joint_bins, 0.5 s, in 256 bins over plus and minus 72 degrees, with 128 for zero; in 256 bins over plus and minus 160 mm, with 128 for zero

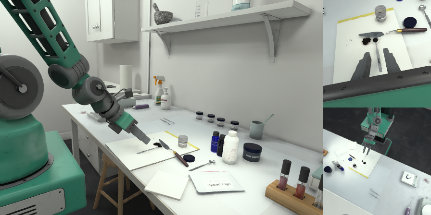R joints -35 -34 58 126 25 -8 32, 445 98 63, 70 -2 -71, -3 -100 0, 31. Torso joints 450. Camera 84 -476 348, 59 77 -24, 80 -60 4

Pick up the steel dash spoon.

130 137 135 119 128 122 129 61 128
